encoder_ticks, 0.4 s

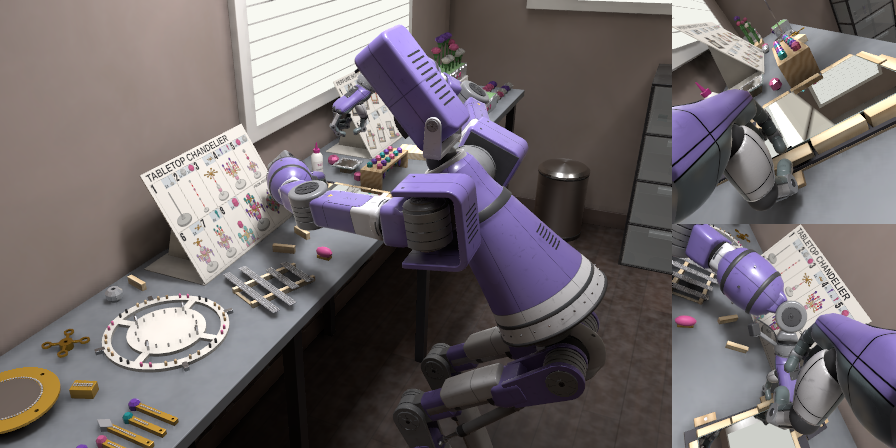R joints 150 71 -80 112 110 -79 1, 469 -228 243, 0 0 -100, 71 71 0, 10, tips 18 29 106, 18 65 108, 7 44 74, -10 41 66. L joints 117 -8 -83 45 117 -54 -49, 571 -233 22, -7 -23 -97, -3 97 -23, 2, tips 17 -33 107, 19 -56 107, 7 -44 65, -10 -42 57. Torso joints 255. Base. Camera -281 1309 827, 41 -79 -45, -89 -45 -3
3758,2854,1140,3320,3298,1144,2064,10,18,29,106,18,65,108,7,44,74,-10,41,66,3384,1963,1100,2560,3376,1437,1492,2,17,-33,107,19,-56,107,7,-44,65,-10,-42,57,255,0,0,2048

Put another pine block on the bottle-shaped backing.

3758,2854,1140,3320,3298,1144,2064,11,18,29,106,18,65,108,7,44,74,-10,41,65,3419,1898,1073,2472,3355,1379,1516,0,18,-37,104,20,-52,106,7,-44,65,-10,-41,58,255,0,0,2048
